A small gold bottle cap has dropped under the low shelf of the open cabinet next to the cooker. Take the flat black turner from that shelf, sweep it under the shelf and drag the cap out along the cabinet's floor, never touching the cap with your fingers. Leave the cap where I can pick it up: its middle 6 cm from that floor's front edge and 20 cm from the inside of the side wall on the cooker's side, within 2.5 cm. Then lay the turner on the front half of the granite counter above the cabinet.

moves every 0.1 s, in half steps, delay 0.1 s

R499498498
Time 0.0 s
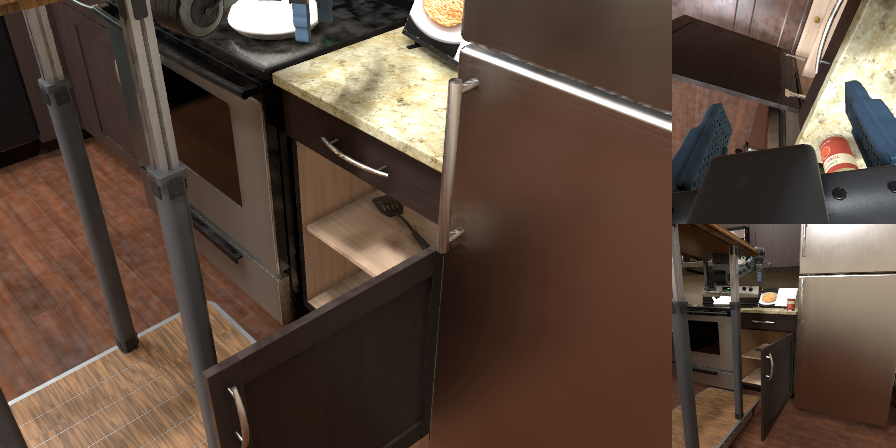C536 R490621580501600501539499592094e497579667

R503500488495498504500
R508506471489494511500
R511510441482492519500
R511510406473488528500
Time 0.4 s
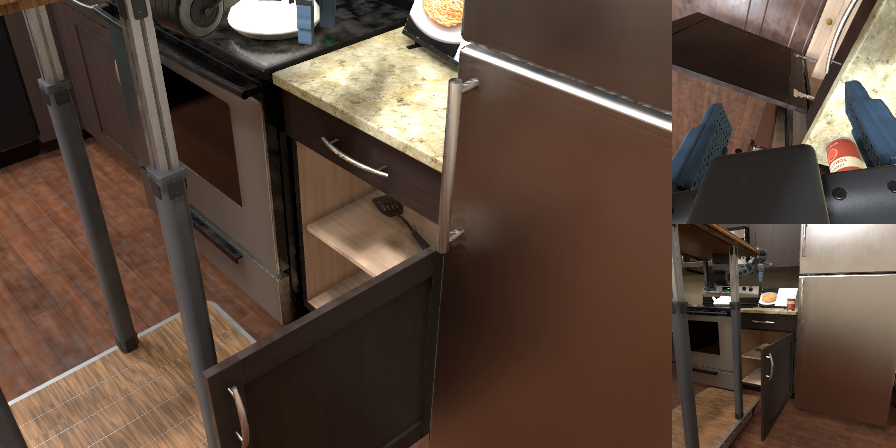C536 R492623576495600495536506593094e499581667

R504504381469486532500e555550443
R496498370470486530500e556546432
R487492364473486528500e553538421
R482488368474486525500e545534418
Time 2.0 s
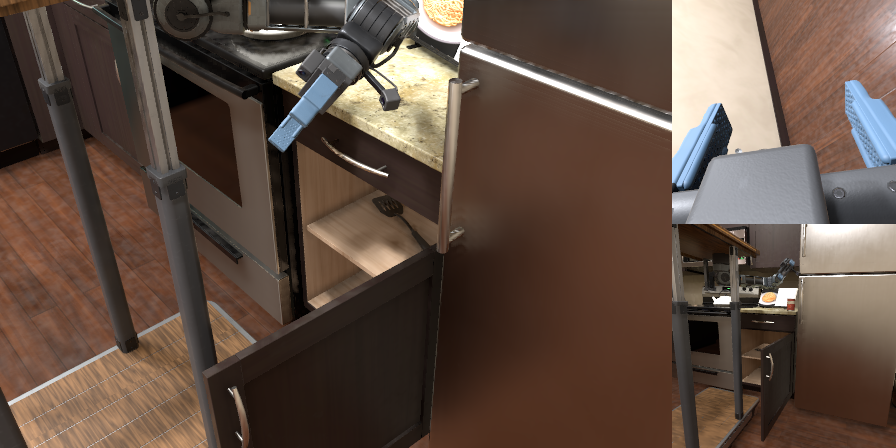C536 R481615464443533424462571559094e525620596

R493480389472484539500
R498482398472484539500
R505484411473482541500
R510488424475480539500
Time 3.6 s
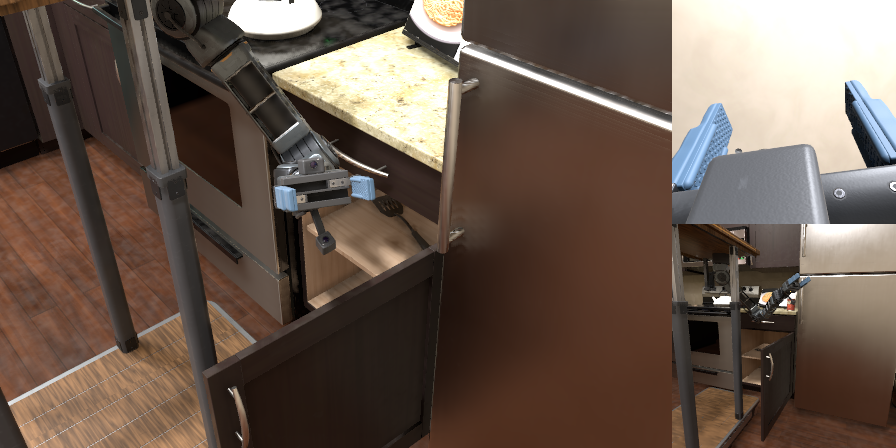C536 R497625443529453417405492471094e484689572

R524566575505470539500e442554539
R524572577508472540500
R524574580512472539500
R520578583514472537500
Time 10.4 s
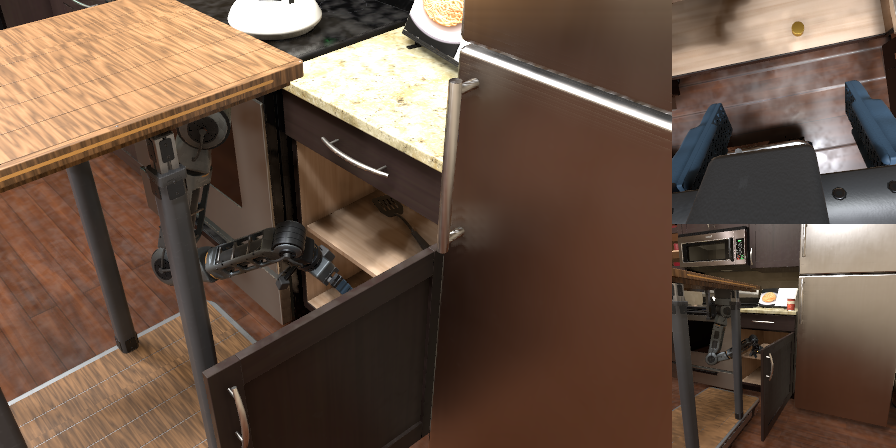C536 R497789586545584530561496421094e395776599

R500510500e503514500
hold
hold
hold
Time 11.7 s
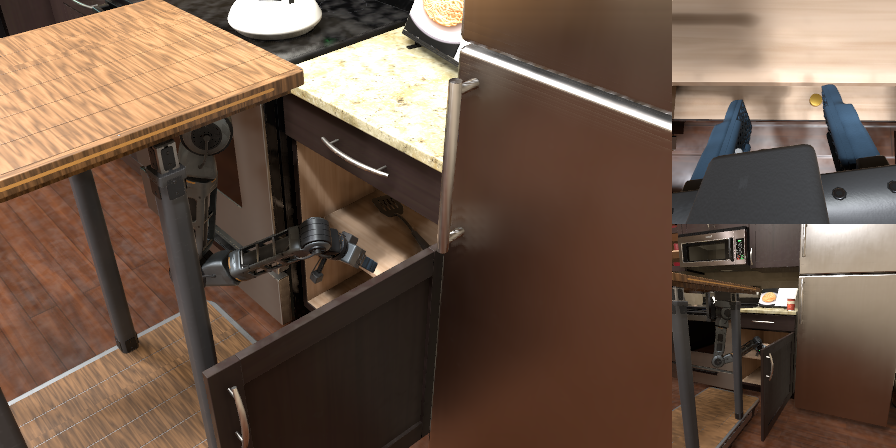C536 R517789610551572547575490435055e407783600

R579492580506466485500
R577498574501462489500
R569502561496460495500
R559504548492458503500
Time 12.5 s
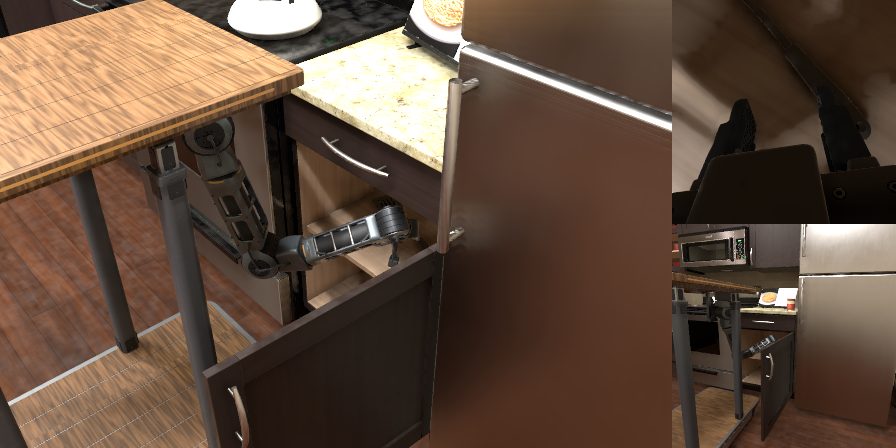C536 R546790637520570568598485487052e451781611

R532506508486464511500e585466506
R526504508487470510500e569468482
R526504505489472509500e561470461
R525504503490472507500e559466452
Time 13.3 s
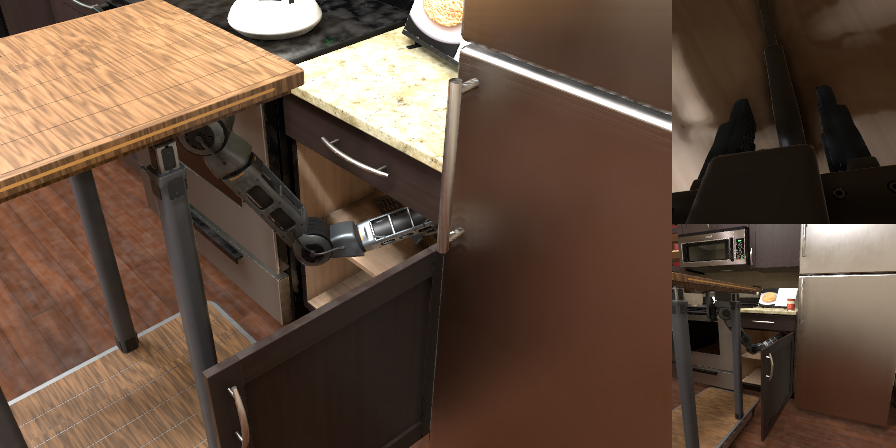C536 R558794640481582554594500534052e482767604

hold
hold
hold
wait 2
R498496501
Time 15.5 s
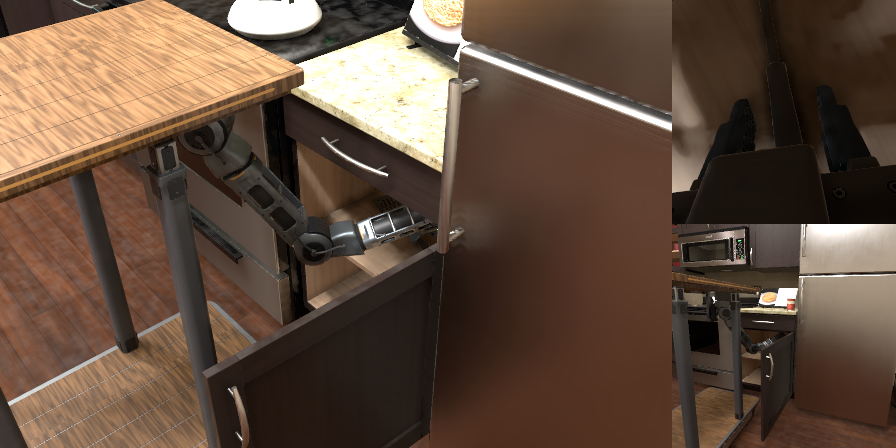C536 R557796645479582553593501536052e481767605

R498508501
R500508500
R499508498
R499508498
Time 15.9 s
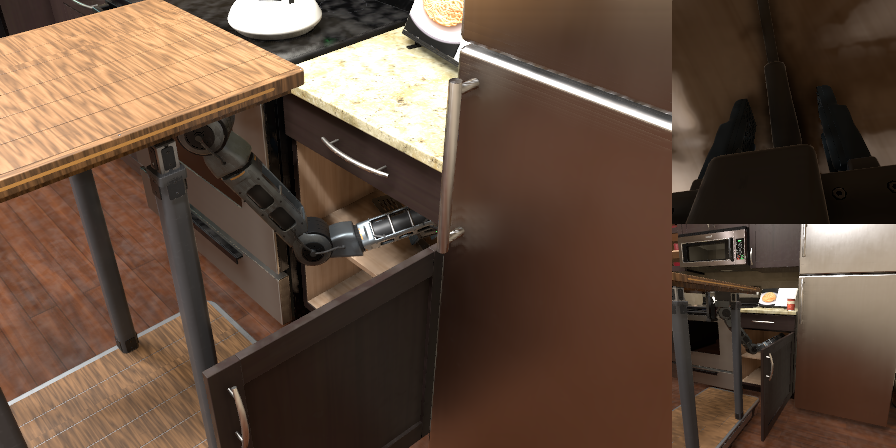C536 R557799645479582553593501536052e481768605

R500508500
R500508500
R497508500
R499496498
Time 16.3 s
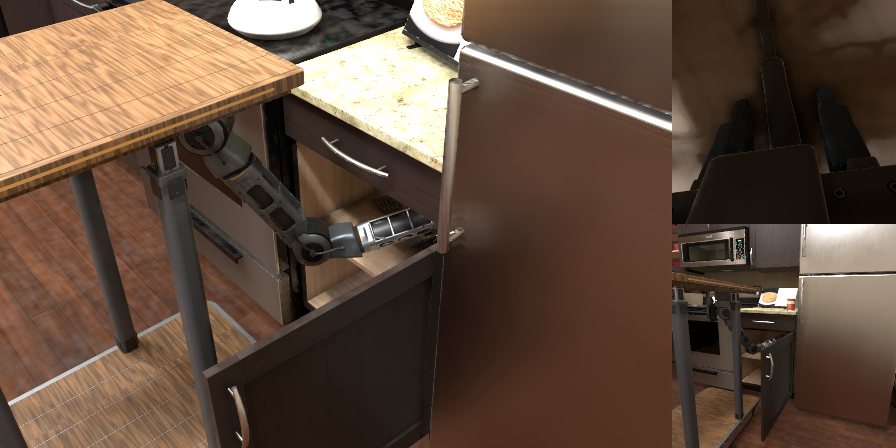C536 R557801645479582553593500536052e480768605

hold
R498496501
R498496501
hold
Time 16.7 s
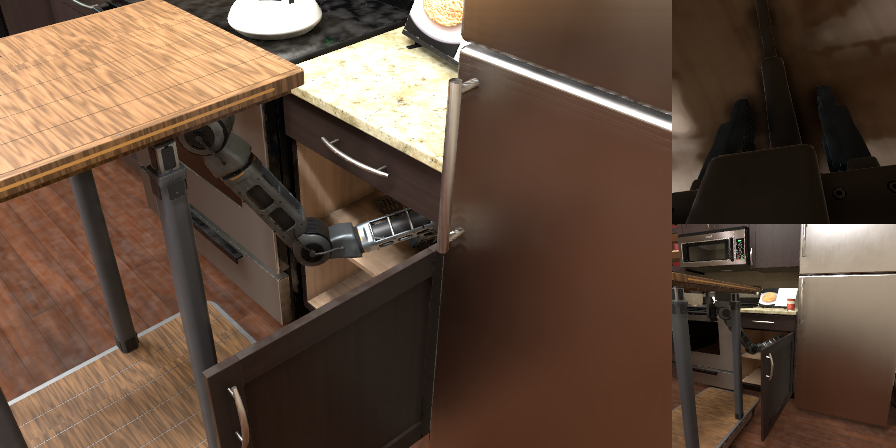C536 R557801645479582553593500536052e480768605

hold
R499496498500500500460
R499496498502500499460
R500496500502500499460
R498498501500500500460
R498498501500500500460
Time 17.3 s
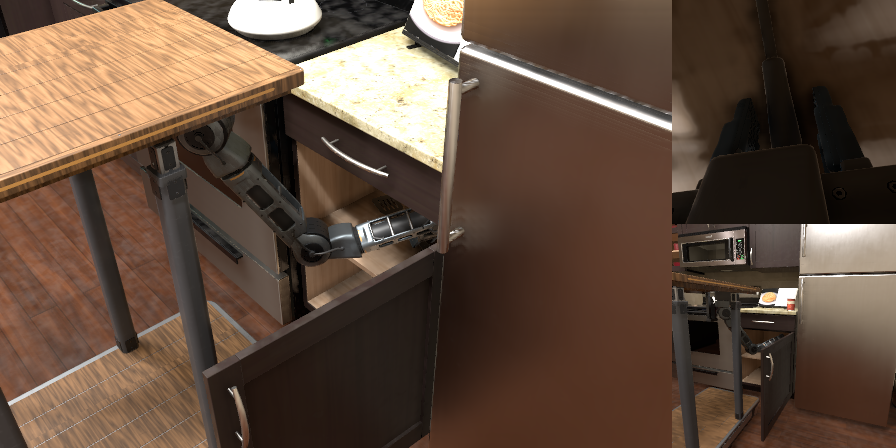C536 R557801645479582554593500536042e480768605

R499496498500500500467
R499496498
hold
R500494500
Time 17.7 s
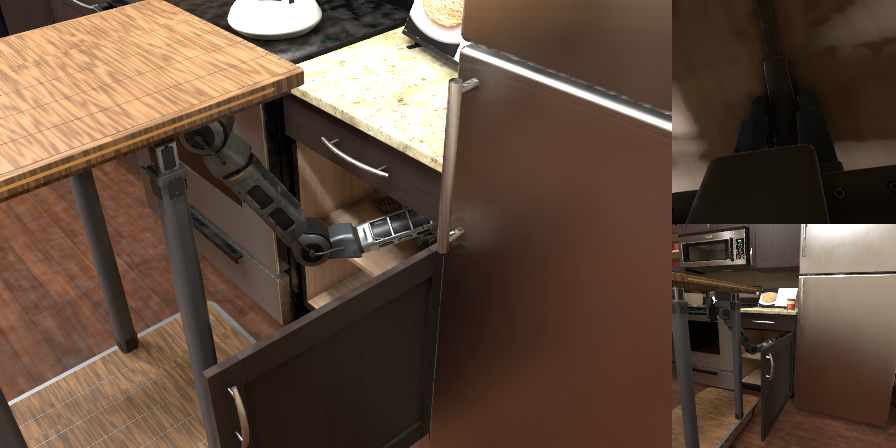C536 R557801645479582554593500536023e480768605

R500480500
R498468501
R497476500
hold
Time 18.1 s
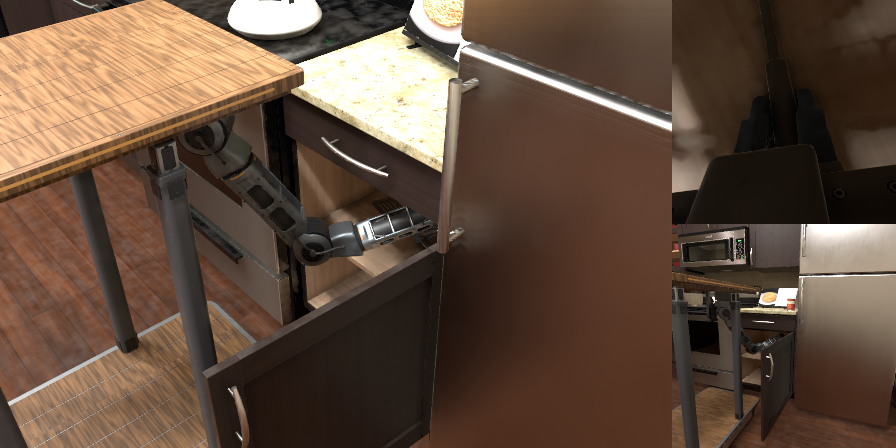C536 R557797645479582554593500536023e481768605

R500496500
hold
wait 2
R499500498
R499504498
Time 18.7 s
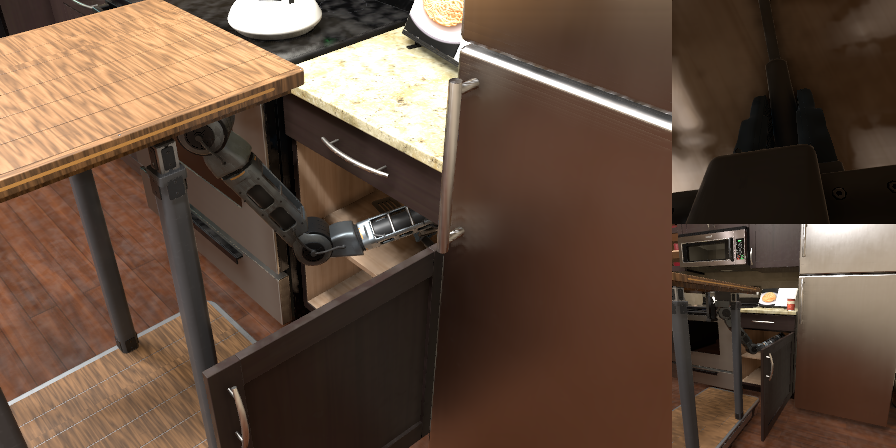C536 R557797645479582554593500536023e481768605

R500508497499500498500
R500508497
R502508499
R502508499
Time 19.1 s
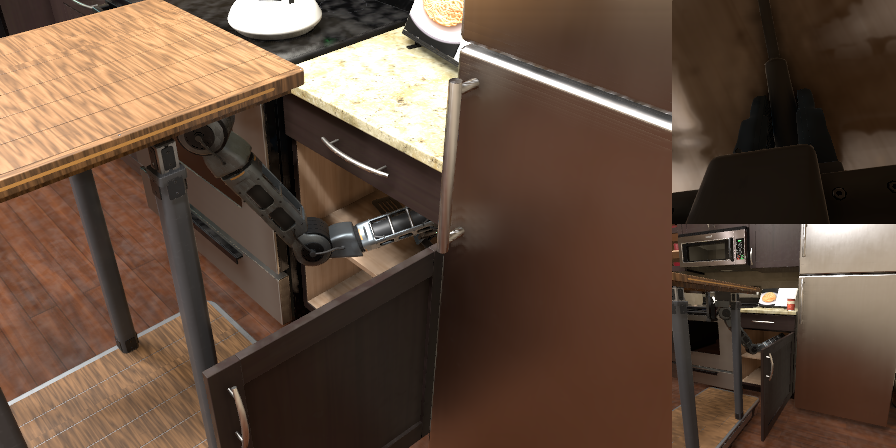C536 R557799645479582554593500536023e481768605

R499506498
R499508498
R500508500
R500496500
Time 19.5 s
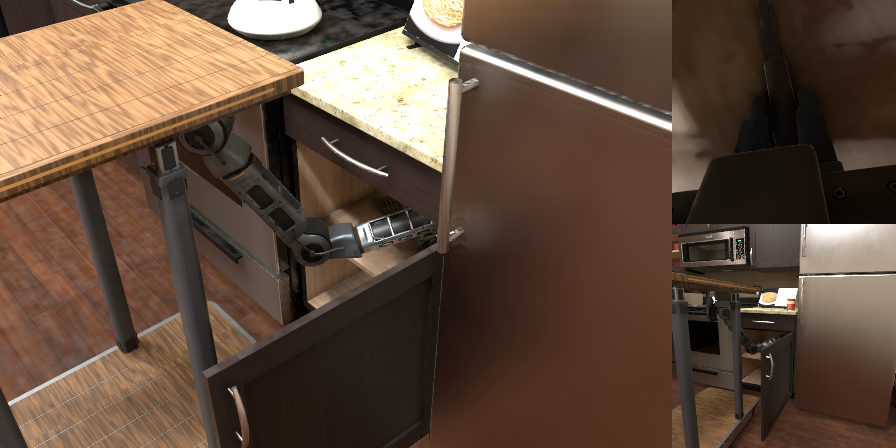C536 R557801645480582554593500536023e480768605

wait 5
R498496501500500500517
hold
hold
hold
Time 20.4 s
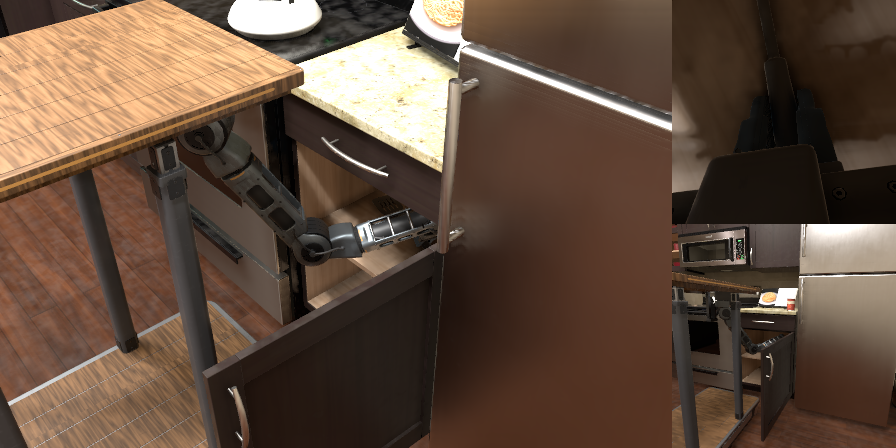C536 R557801645479582553593500536024e480768605

hold
hold
R498496501
R493494518
R487492535
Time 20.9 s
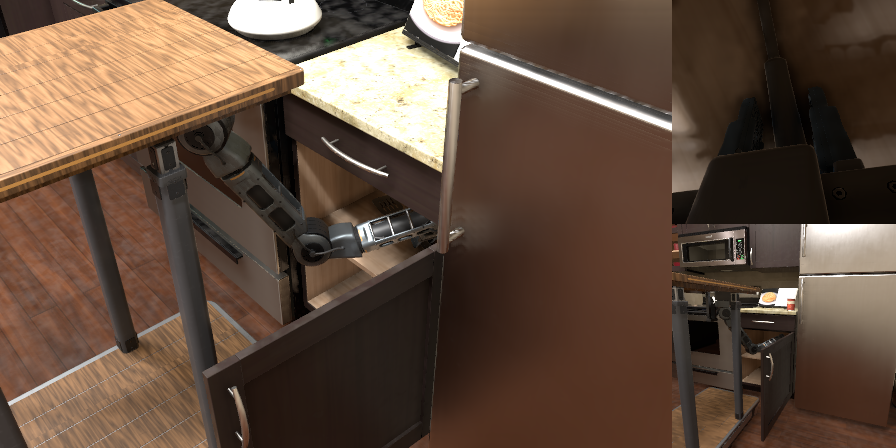C536 R557801645479582553593500536040e480768605

R483494541
R484498535
R490502520
R498500507500500500460
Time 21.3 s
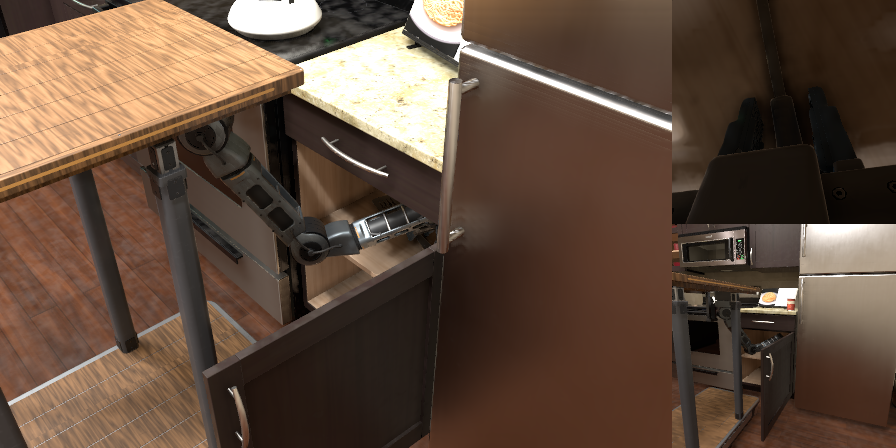C536 R554801653480582553593500536040e478769608

R500498500
hold
hold
hold
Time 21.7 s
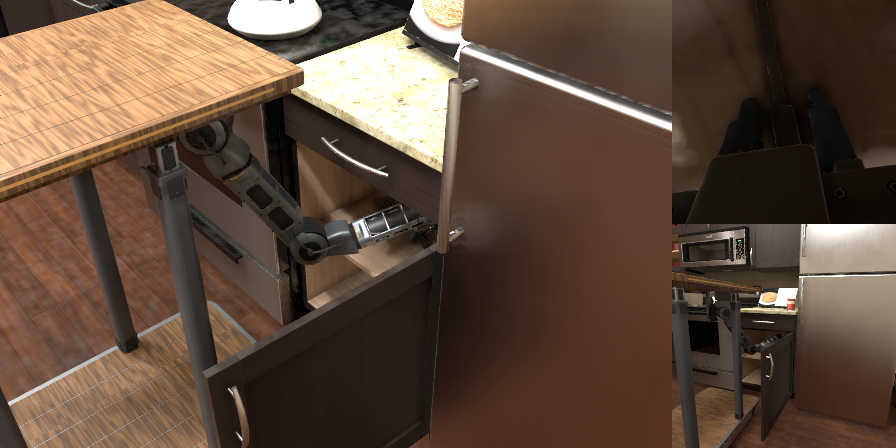C536 R554801654479582553593500536039e478769608

hold
hold
hold
hold
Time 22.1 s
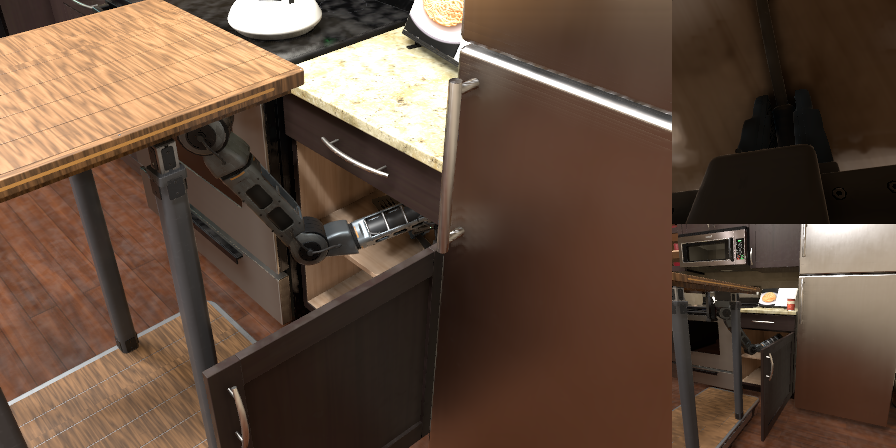C536 R554801654480582553593500536019e478769608

R498494501
R498488501
R499476498
R499470498
R500478500
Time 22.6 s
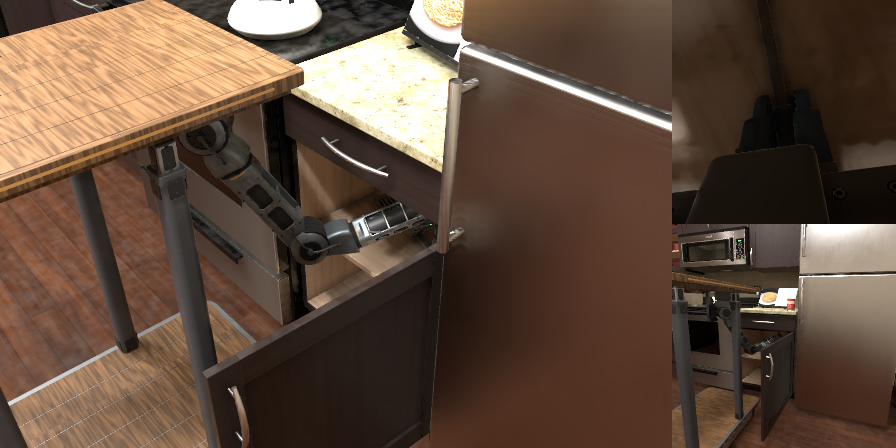C536 R553798653480582553593500536019e478769608

R500490500
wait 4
R499496498
hold
hold
hold
R500494497504506492500
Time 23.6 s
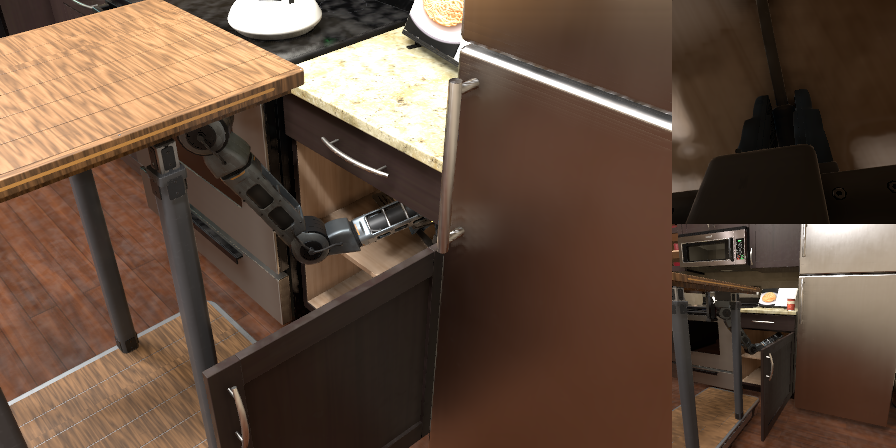C536 R554797653479582553593500536019e479769608

R500490493508514484500
R501486484513522475500
R501484479515528471500
R495480471516530468500
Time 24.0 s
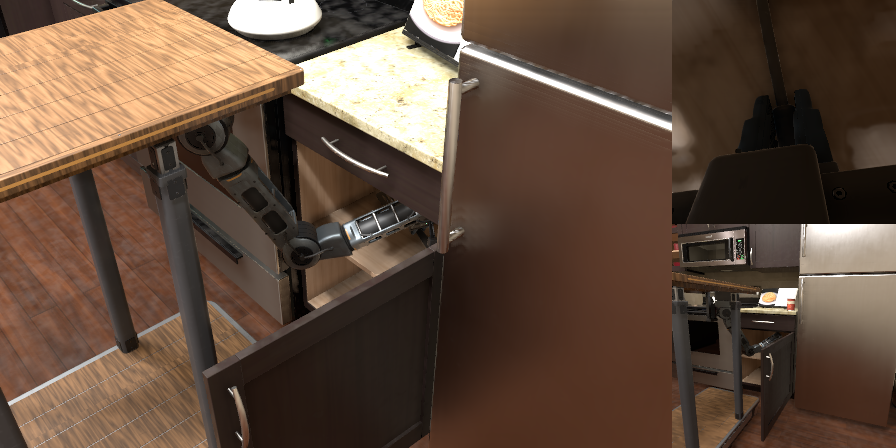C536 R554795652494581559596488526019e471773607

R489476463513532467500
R482476451511534469500
R474476439508536471500
R462476424505540474500
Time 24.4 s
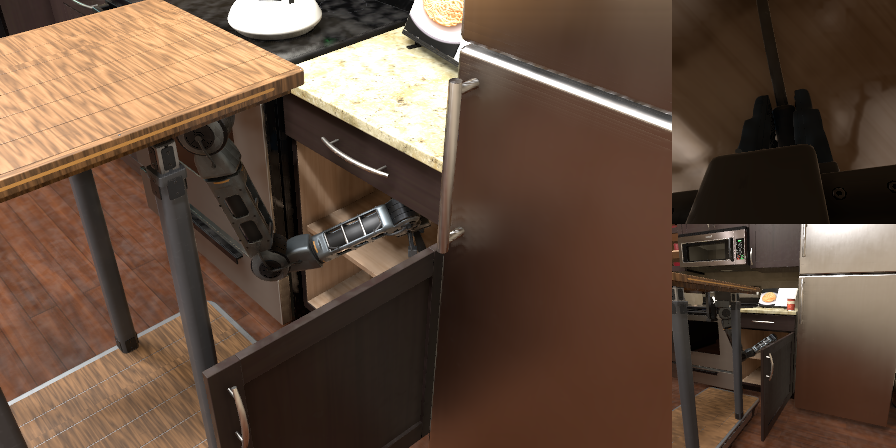C536 R552791643528572564593463500019e451781606

R452478414503540478500
R446480403501540482500
R438484396499542486500
R434488394499540488500
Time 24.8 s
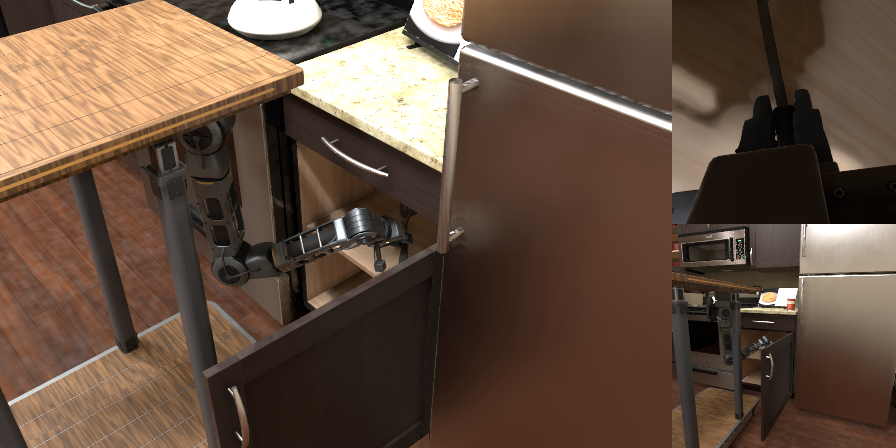C536 R542787624558563552581448472019e427785607

R434490397498538491500
R431492397498536494500e422488530
R431494397498534497500e432486532
R431498397496534498500e440484531
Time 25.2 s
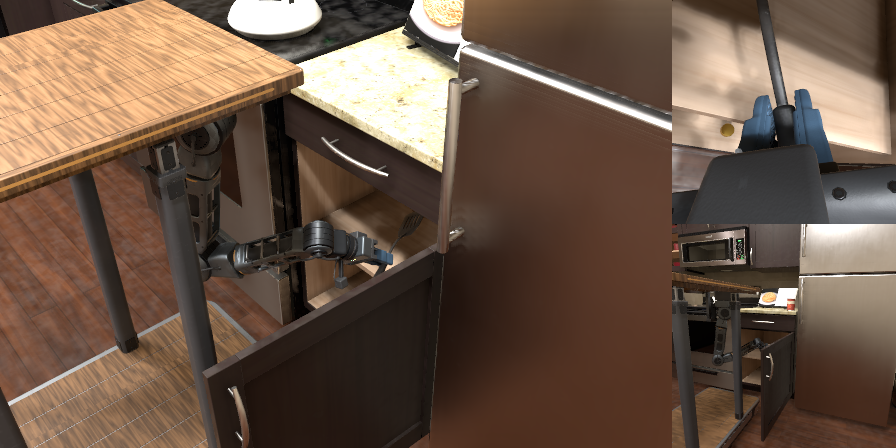C536 R528785601575559531566443451019e405783612

R431502397496534498500
R427506395497534500500
R428512396496532501500
R431524397494530502500e473486528
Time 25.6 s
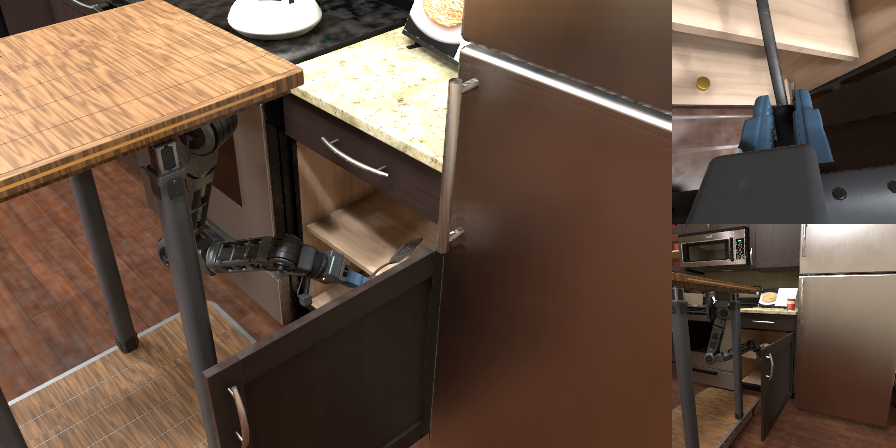C536 R512786577581558509551440438019e393779618

R435538399492528503500e484490525
R444558407490524507500e492496516
R454578414490520510500e500500507
R477596434490512513500e512504496
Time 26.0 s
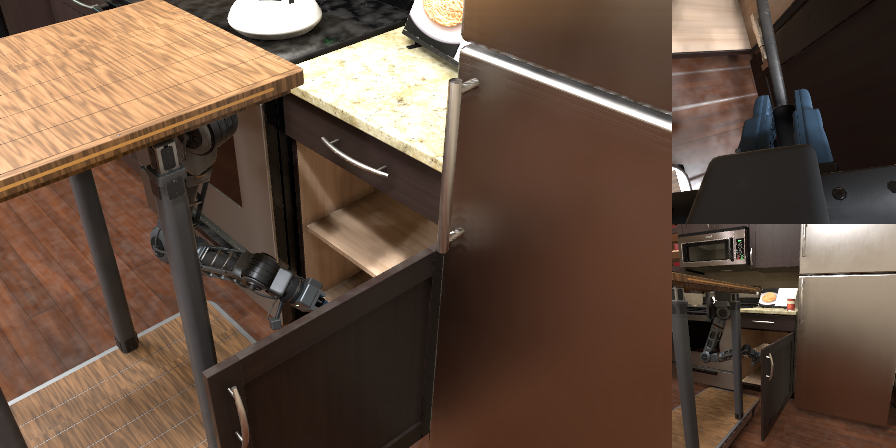C536 R499794555579561489539438432019e389777623

R498606454491506514500
R507584472493502513500
R508550484495500506500
R505524494
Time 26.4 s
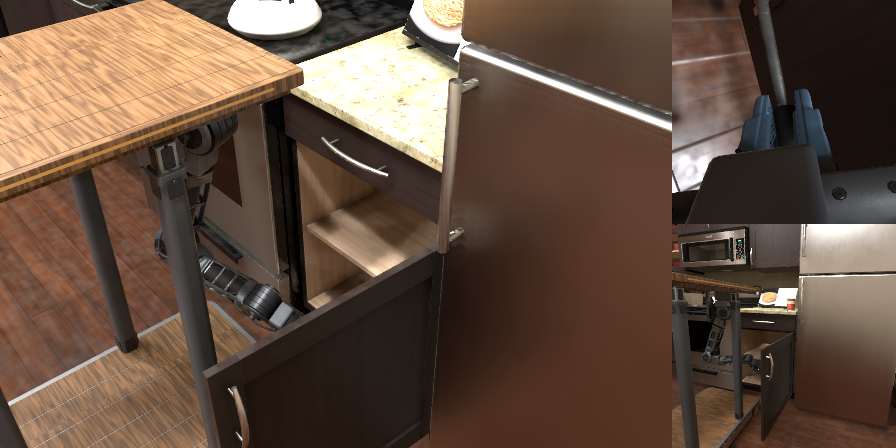C536 R496815544572567480541437434019e392779621

hold
hold
hold
R500498500500500500500
R501502502
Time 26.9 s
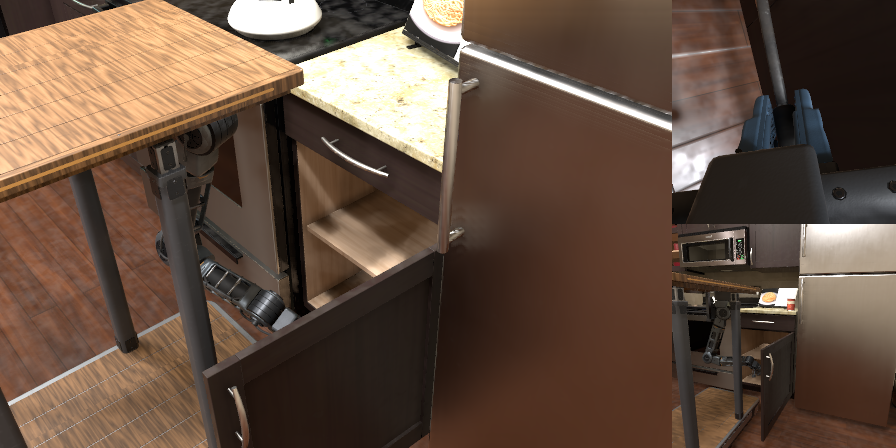C536 R497818543571567480541437435019e393779620

R505520504498500504500
R509544506493498508500
R523572510490496510500e516506495
R538590514487492510500e528510491
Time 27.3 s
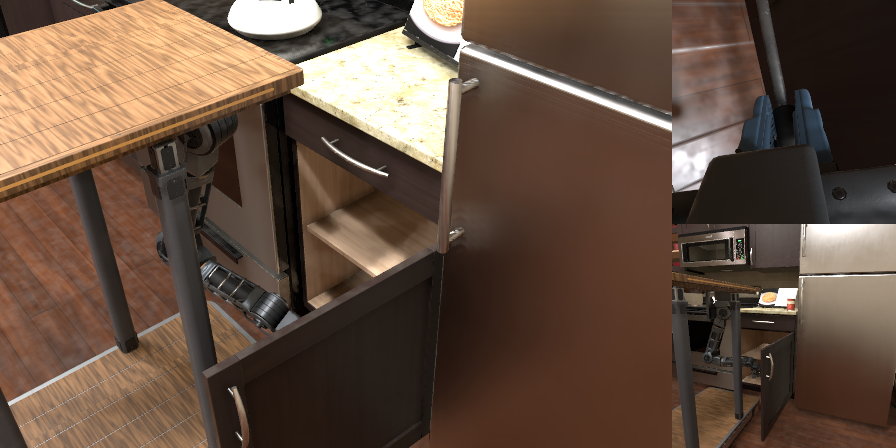C536 R498824544569569478544436437019e393779620

R557588519486490505500
R573574527487488500500
R584562537487488493500
R582554545487488487500
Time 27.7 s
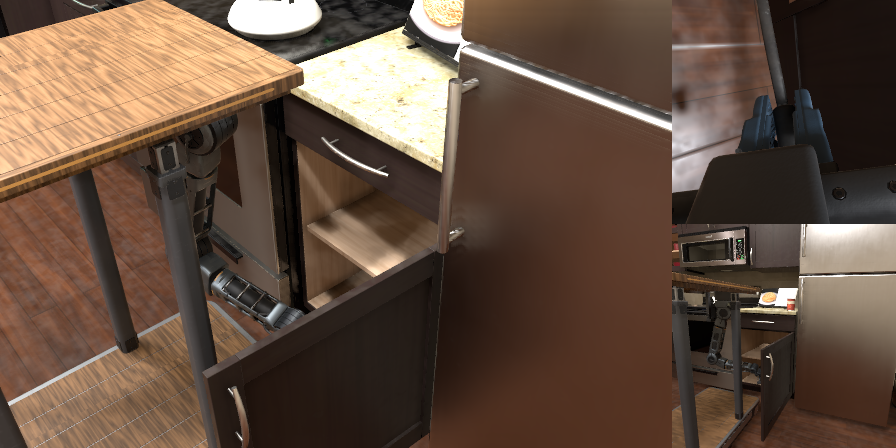C536 R510843549568570477551432446019e401782616

R551550564488492484500
R514546577488496484500
R491532564491500489500
R486518544498500494500
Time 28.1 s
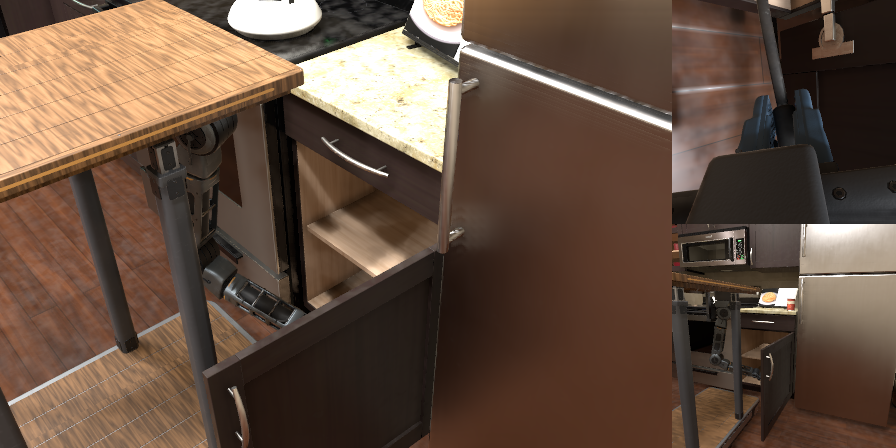C536 R521854562576560474546423457019e403782615

R490504520
hold
hold
hold
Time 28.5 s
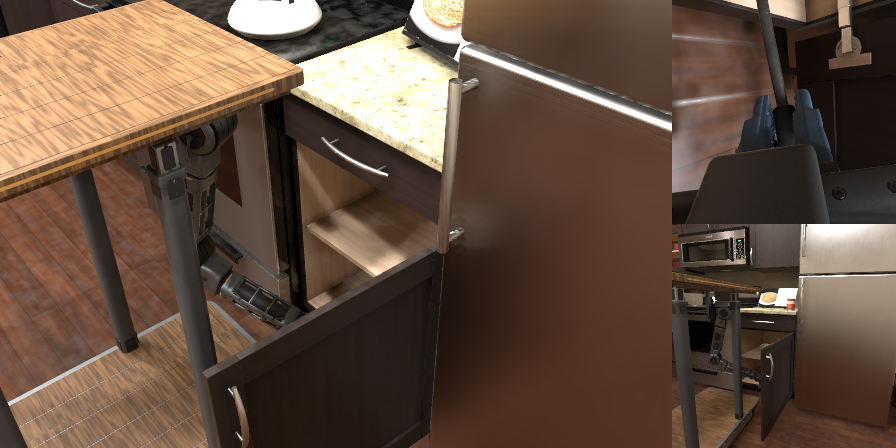C536 R519857568578557474544421457019e401782617

R487504510500502500500
R477510520
R475510527
R479502529
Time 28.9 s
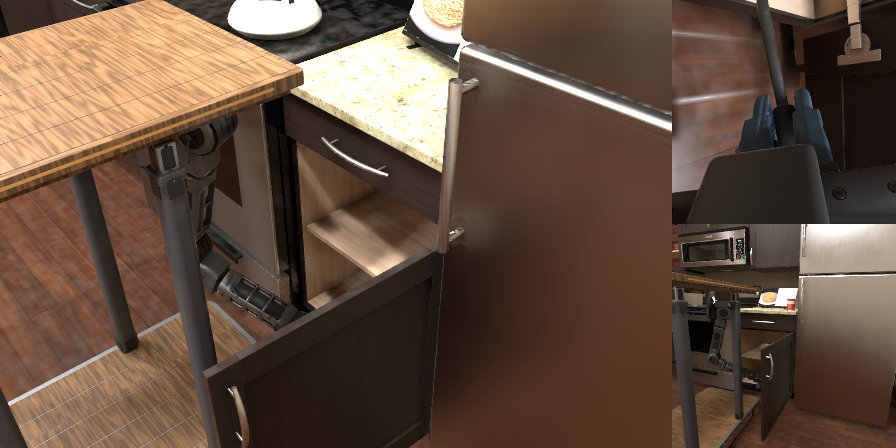C536 R516859571577558473544421457019e399781618

R478500527
R479498529
R476498531
R472498536
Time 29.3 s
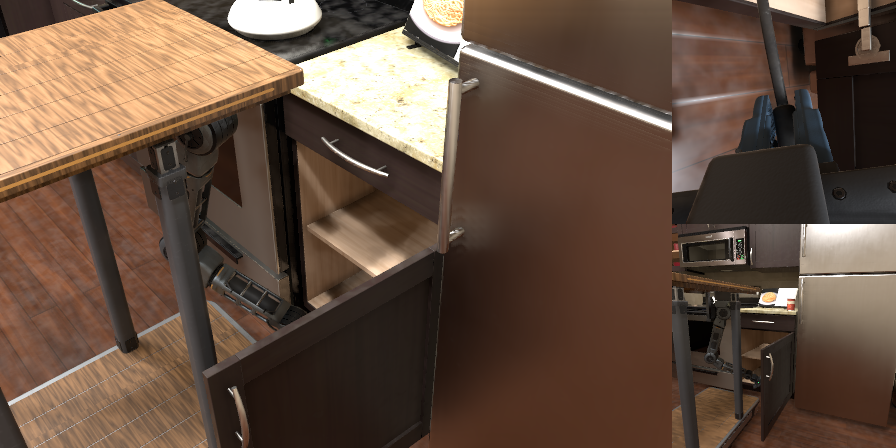C536 R511859577577557473544421457019e395779622

R472498539
R472498539
R469498539
R472496539
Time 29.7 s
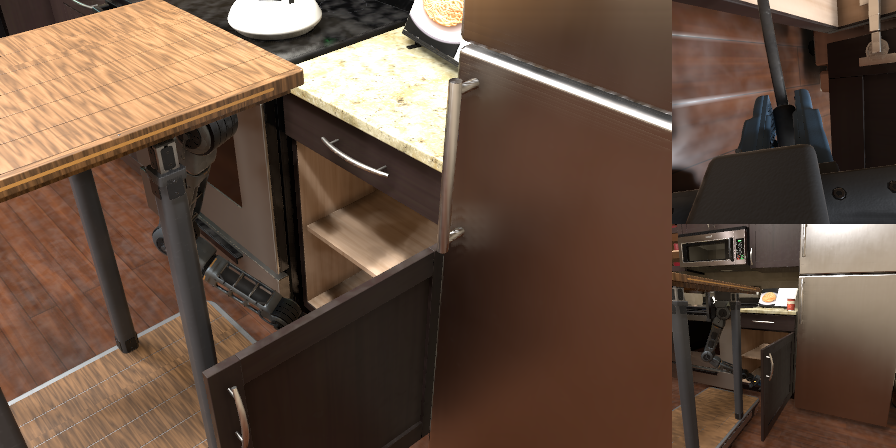C536 R505859585577557473544421457019e390777628

R472496539
R472498539
R471498537
R471498537
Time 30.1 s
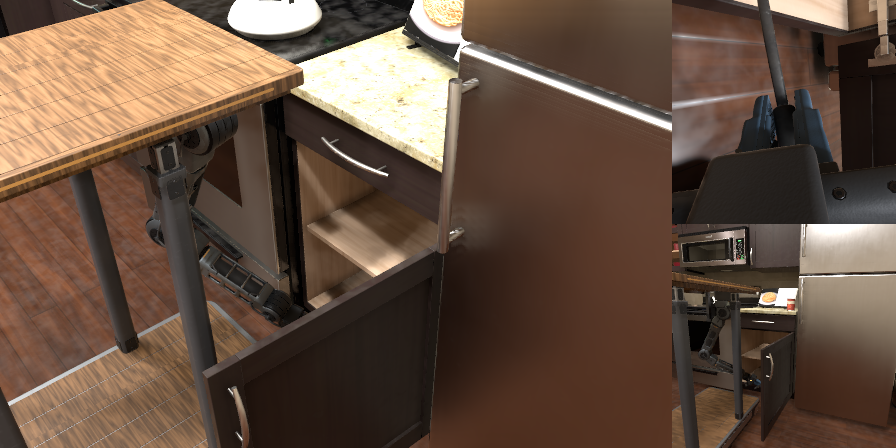C536 R499859594577557473544421457019e385773634

R469498539
R471498537
R476498534
R481496527
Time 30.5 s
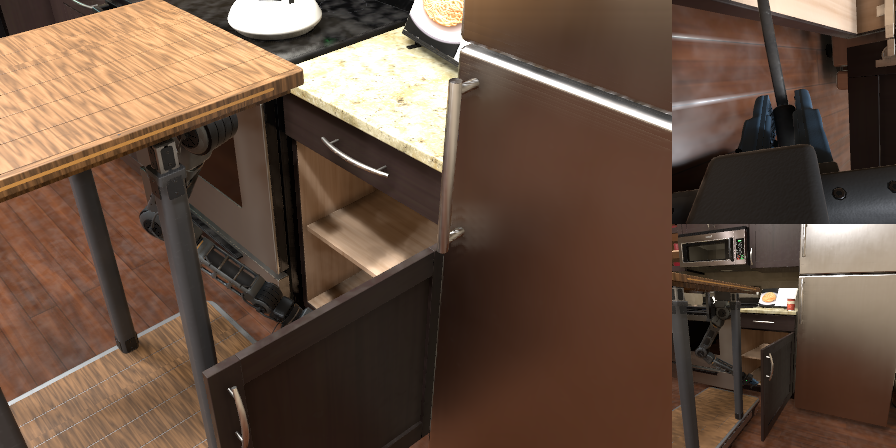C536 R492859602577557473544421457019e381769640

R484498522
R490496513
R500492497
R512482483
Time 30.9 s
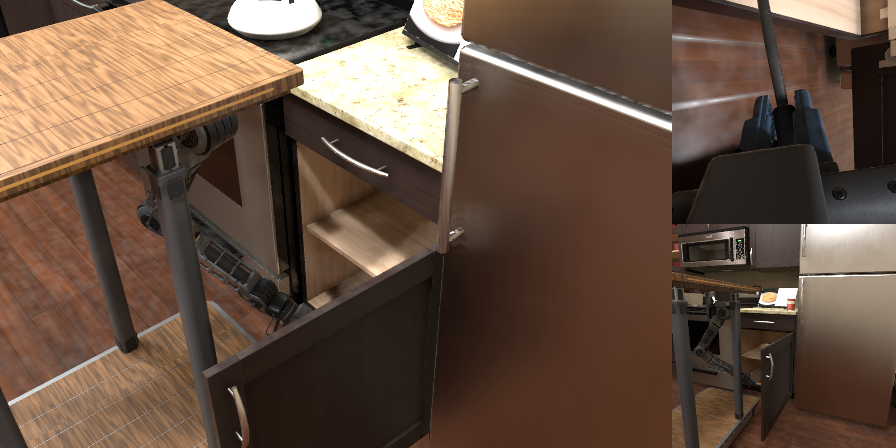C536 R489859606577558473544421457019e379767643

R516464478
R512450483e496490518
R506464491e499490518
Re499496506
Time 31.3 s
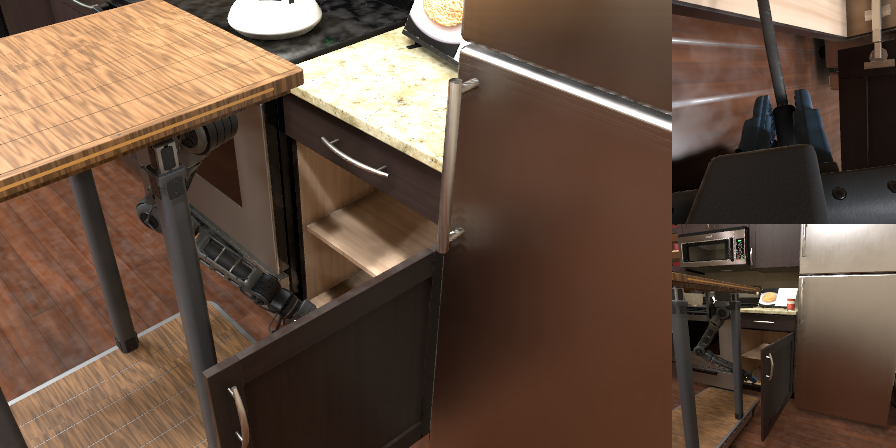C536 R492852602577558473544421457019e378766644

hold
hold
hold
R500496500
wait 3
R497490487508500504500
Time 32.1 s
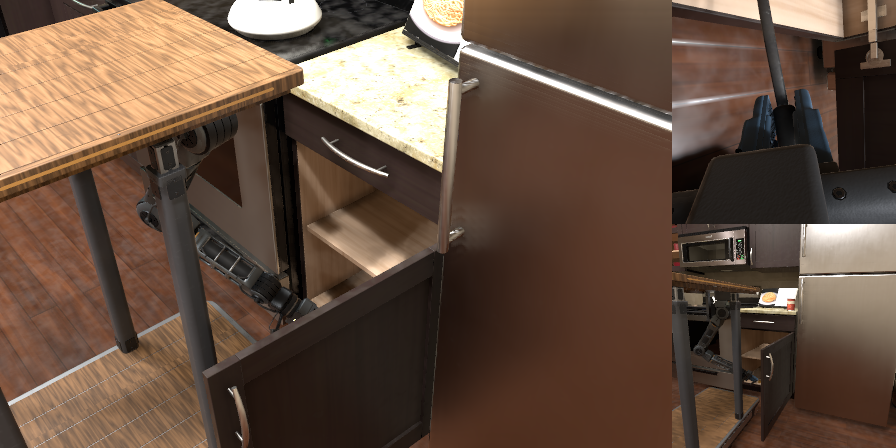C536 R492851602577558473544421457019e378765645

R491482472517500509500e488502481
R486472455525502516500e487504477
R483464448529504521500e497508480
R482458443529506525500e516512491
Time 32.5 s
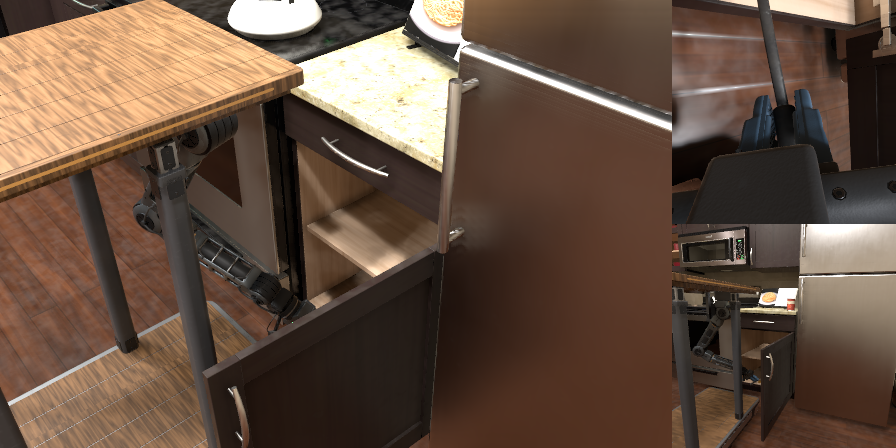C536 R490847595571568481550432446019e376766642

R482454443528510527500
R485450444522518529500
R486442445516526533500
R488432451507534532500
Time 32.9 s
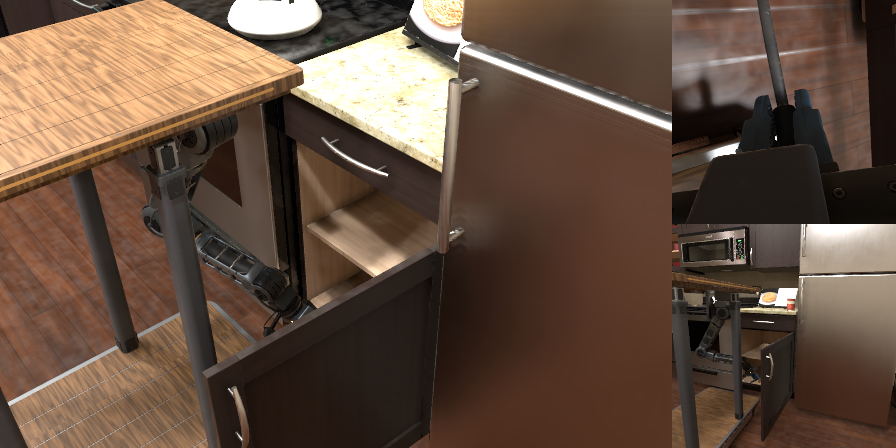C536 R487838583554584489556455430019e382769641

R490424457499538526500e557518515
R493422468493542518500e547510519
R496416475487544513500e536506518
R497416482482544506500e525500519
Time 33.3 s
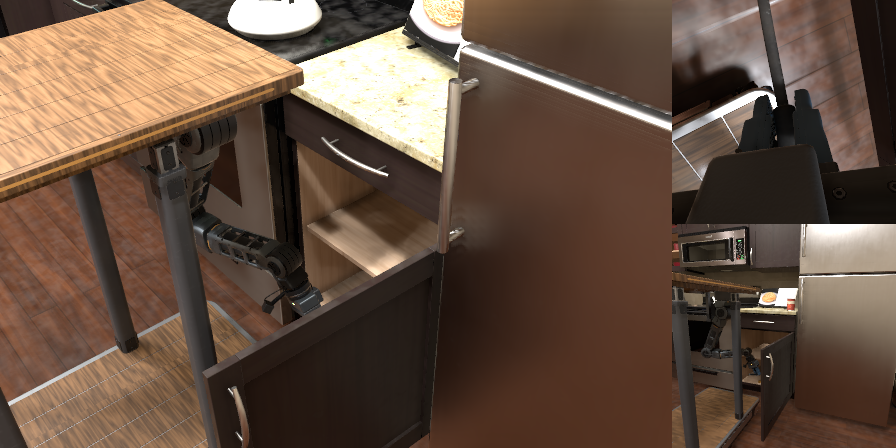C536 R485821575533591475540462417019e393773644

R496420485481542502500e520496520
R496440491484530499500e514496515
R498464494489518499500e507498510
R499482498
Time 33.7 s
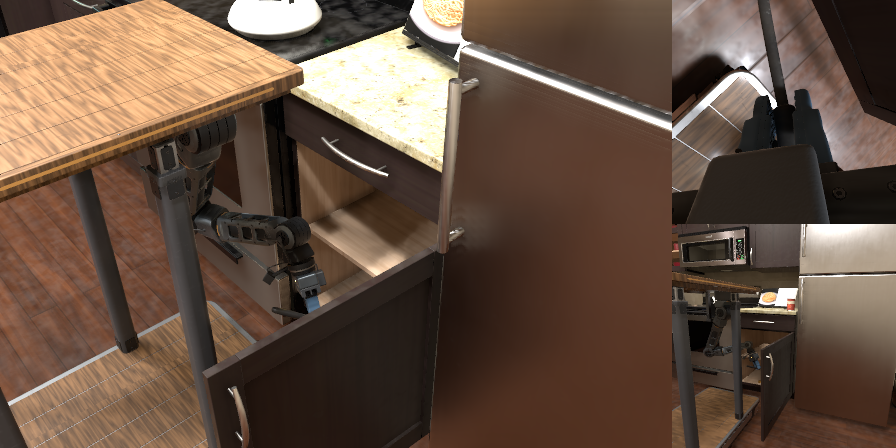C536 R484807573523587456519452414019e397772648

R499492498499502498500
hold
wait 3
R500498500
R500500500
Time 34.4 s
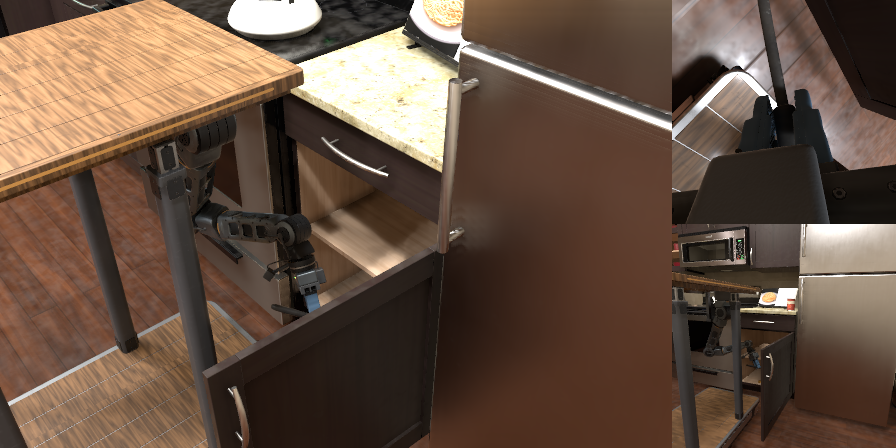C536 R484806573522586455516451414019e397772649

hold
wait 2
R499496498
R499490498e502494499
R499484498e502488499
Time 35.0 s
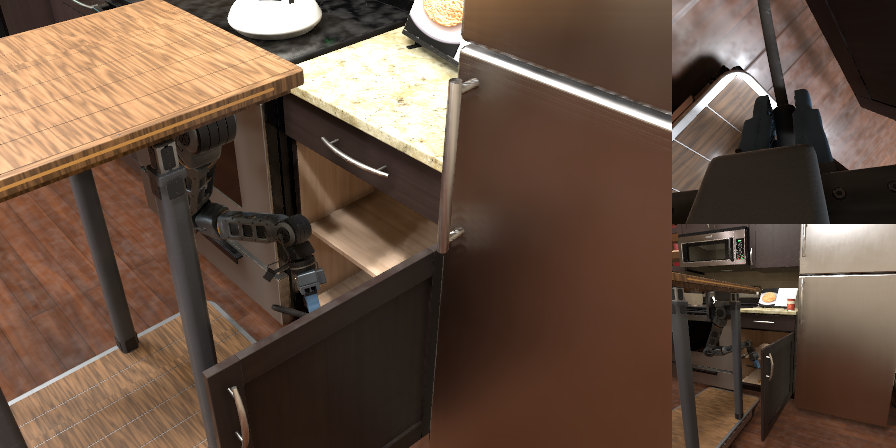C536 R484806573522586455516451414019e397772649

R500478500e502480499
R500472500e502472499
R500464500500500500500e502466499
R499460498e502462499
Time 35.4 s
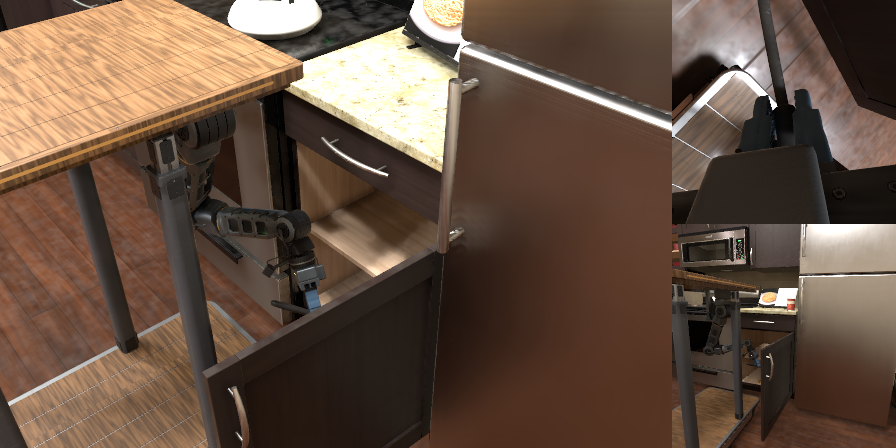C536 R484802573522586455516451414019e397768648

R499454498e502460499
R499448498e502460499
R500448500e502462499
R500454500e502462499
